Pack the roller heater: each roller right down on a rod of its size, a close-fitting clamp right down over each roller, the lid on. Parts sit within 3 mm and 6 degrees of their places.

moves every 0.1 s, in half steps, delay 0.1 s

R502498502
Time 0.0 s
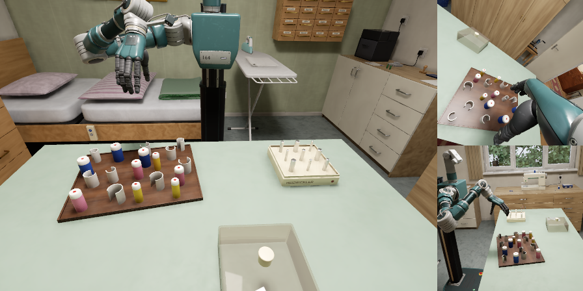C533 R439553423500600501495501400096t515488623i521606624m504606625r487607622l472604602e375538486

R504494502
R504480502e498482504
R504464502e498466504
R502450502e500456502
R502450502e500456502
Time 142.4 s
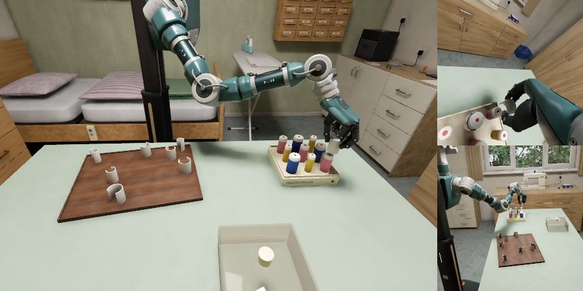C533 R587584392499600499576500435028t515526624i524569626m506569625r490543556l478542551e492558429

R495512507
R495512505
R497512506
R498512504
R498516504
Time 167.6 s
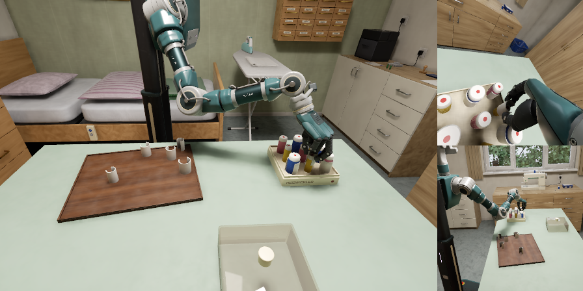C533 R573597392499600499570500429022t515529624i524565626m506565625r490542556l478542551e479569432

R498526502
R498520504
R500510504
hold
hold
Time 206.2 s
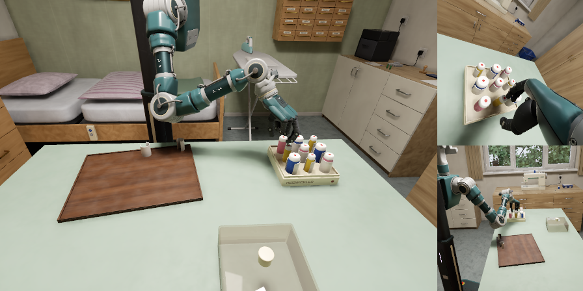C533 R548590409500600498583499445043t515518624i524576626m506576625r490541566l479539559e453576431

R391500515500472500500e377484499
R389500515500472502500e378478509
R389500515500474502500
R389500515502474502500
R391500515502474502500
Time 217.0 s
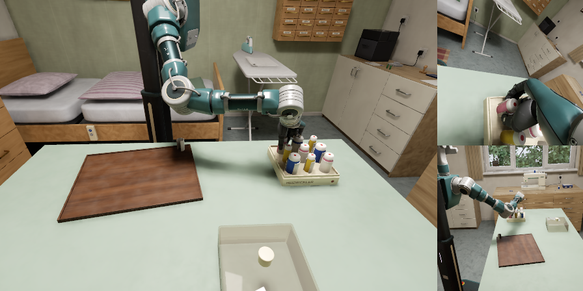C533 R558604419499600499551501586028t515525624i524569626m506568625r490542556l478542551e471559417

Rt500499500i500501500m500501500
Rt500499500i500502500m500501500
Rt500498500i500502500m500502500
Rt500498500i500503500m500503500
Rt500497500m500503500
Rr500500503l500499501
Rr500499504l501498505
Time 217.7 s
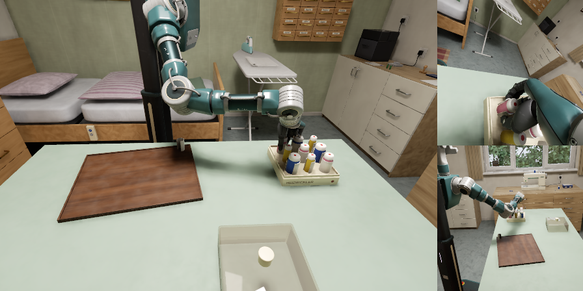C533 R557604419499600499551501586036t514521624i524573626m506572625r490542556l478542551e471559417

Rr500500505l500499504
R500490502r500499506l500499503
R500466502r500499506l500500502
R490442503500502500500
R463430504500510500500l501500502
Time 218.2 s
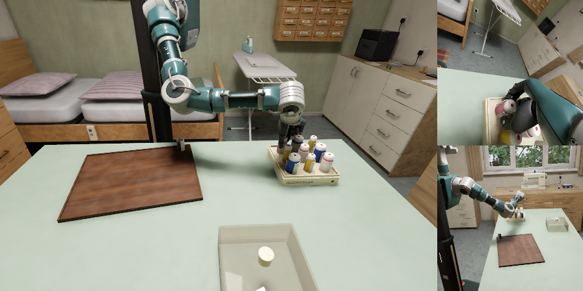C533 R558600419499600499551501586037t514520624i524573626m507572625r490541565l478540556e471558416

R431438504500518500500
R403458504500524500500l500500502
R389480505500528502500
R386494506502528502500l500500501
R390498507502526500500e370490510
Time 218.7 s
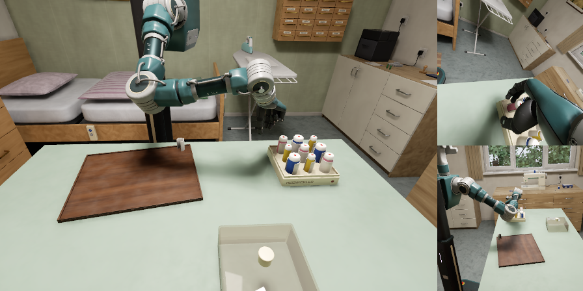C533 R536588419499600499567501574037t514520624i524573626m506572625r490540566l478540559e448554409

R388500507500526500500e378516542
R386502508500528502500e380526562
R382502506500528502500e382520572
R382500506500528502500
R383500504500528502500
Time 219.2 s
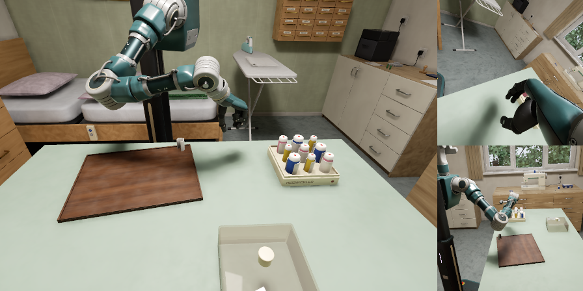C533 R507588421500600500583500556037t514520624i524573626m506572625r490540566l478540559e415556420

R382502506500528502500
R382504506500528502500
R384504506500528502500
R384502506500528502500e434496625
R384502506500528502500e459510636
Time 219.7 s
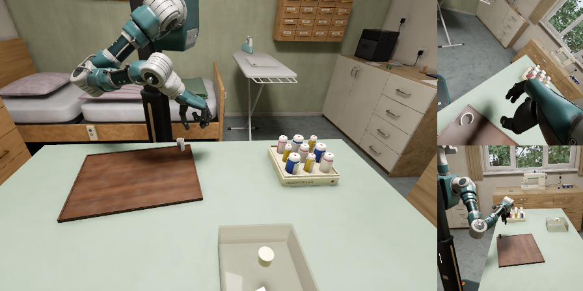C533 R477587421500600499594500533037t514520624i524573626m506572625r490540566l478540559e388557447

R386502508502528502500e487524639
R388504509502528502500e496514630
R388506509502528502500e490492616
R386504508502528502500e486476601
R386502506500528502500e505490591
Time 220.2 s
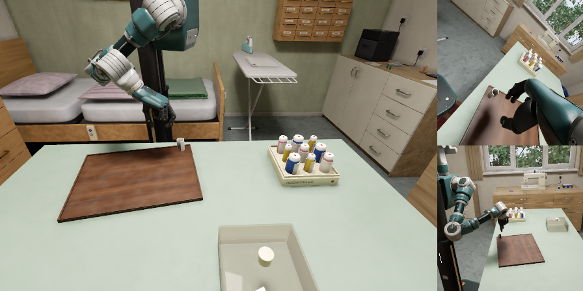C533 R446587422500600500600500508037t514520624i524573626m506572625r490540566l478540559e382558482

R388502507500528502500e517500579
R390502509502528500500e510490566
R394502507502526500500e502480553
R405502507500524502500e508490537
R421502504500520502500e519514523
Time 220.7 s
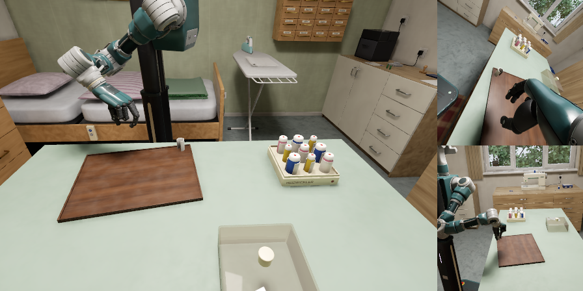C533 R417587423500600500599500483037t514520624i524573626m506572625r490540566l478540559e383554502

R439500505500514500500e523526507
R457500503500510500500e520524498
R479500504e510514497
Re502506496
hold
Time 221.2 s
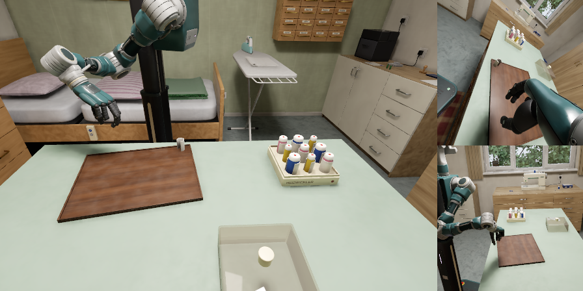C533 R404587424500600500596500473037t514520624i524573626m506572625r490540566l478540559e387558506

hold
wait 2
R504500500
R506500499
hold
hold
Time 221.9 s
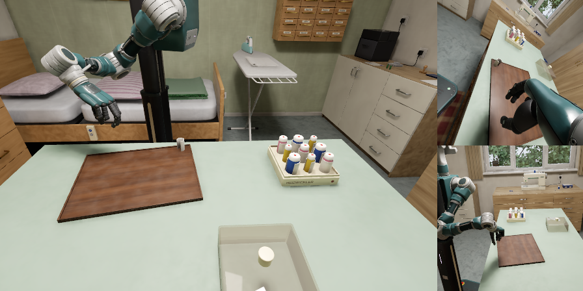C533 R405587424500600500596500473037t514520624i524573626m506572625r490540566l478540559e387559505

hold
B501500500
B507503500
B519507499
B533512497
B544516496
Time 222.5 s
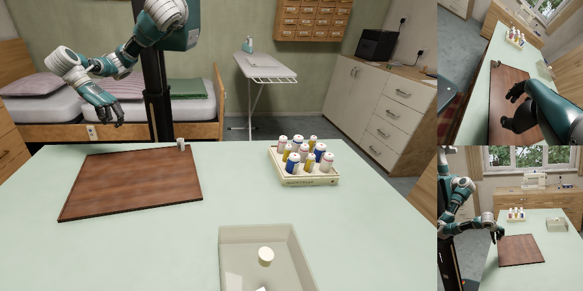C533 R409587424500600500596500473037t514520624i524573626m506572625r490540566l478540559e391559506

B553519495
B558521495
B561521494
B560521494
B556520494
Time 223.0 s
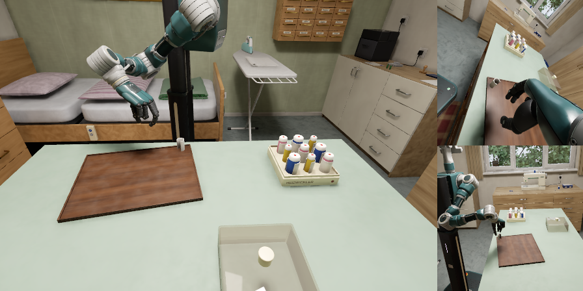C533 R439587428500600500596500471037t514520624i524573626m506572625r490540566l478540559e419559509

B549518495
B540515497
B529511498
B516506499
hold
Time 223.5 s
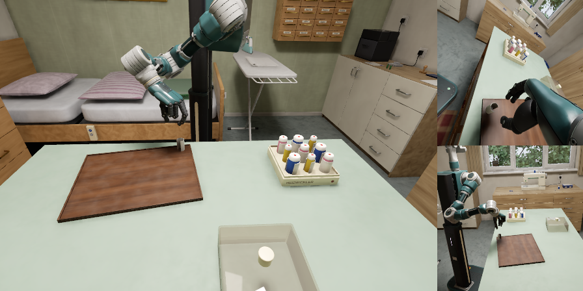C533 R461587430499600500595501470037t514520624i524573626m506572625r490540566l478540559e445559512

R496500502500500500500
hold
hold
R508498503
hold
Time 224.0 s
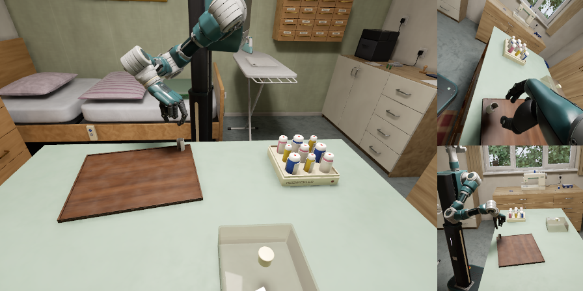C533 R460587430499600500595500470037t514520624i524573626m506572625r490540566l478540559e446559512

hold
hold
R514510504500498500500e517520496
R526522505e535540492
R524546505500496500500e552556488
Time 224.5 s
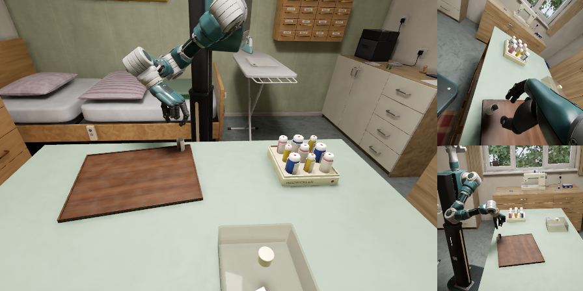C533 R462589430500600500596500471037t514520624i524573626m506572625r490540566l478540559e447560512

R514562502e560558485
R506562501500496500500e556550485
R504548502e544536485
R502526502e525520491
Re509508495
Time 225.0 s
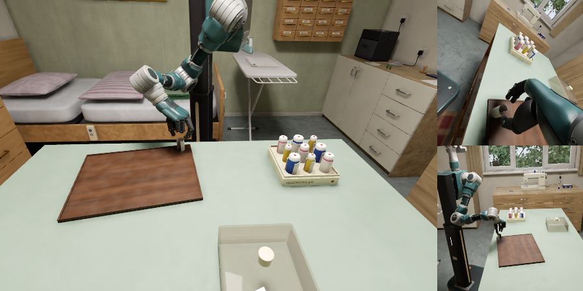C533 R464602431500600500596500473037t514520624i524573626m506572625r490540566l478540559e461573510

hold
hold
hold
hold
Re485488504
Re462468516
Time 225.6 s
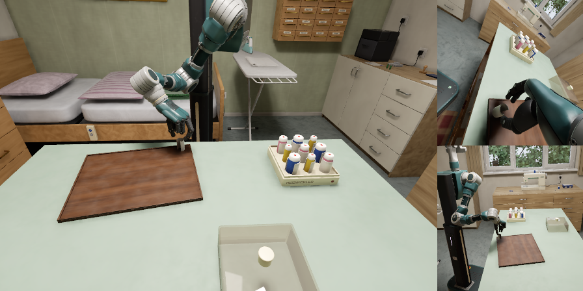C533 R464602431500600500596500473037t514520624i524573626m506572625r490540566l478540559e462574509

Re445450522
R502498500e439440521
Re440436515
Re442436511
Re447434508
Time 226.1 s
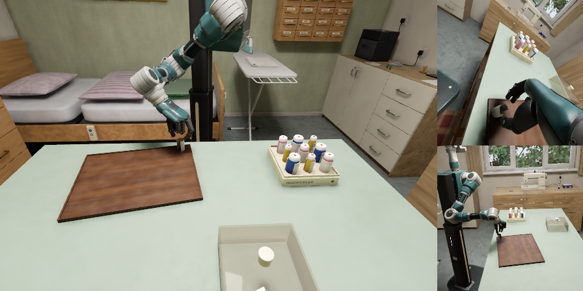C533 R464603431499600500596501473037t514520624i524573626m506572625r490540566l478540559e449561514

R502498500e447432502
Re450430496
R502508500e465448494
R502518502e483472494
R504526500e493492493
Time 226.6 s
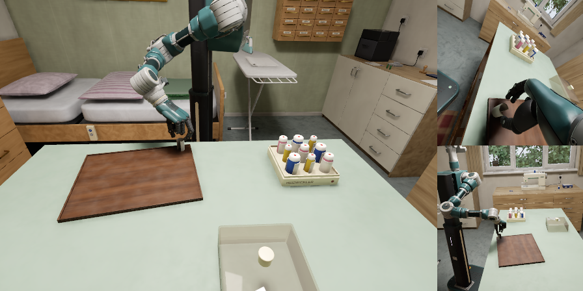C533 R464604431499600500596501473037t514520624i524573626m506572625r490540566l478540559e437544514

R504528500e495498491
R502522500500500502500e493494491
R502514502e491490493
R502506502e493490495
hold
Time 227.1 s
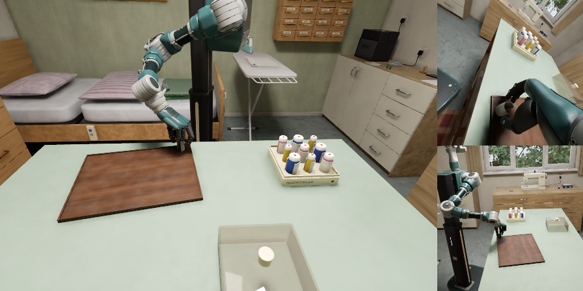C533 R464610431499600500596501473037t514520624i524573626m506572625r490540566l478540559e435542513

R502500500
Rt501501500i499497499
Rt501507500i499494500m500494500
Rt500511500m500490500
Rt500505500i500495500m500496500
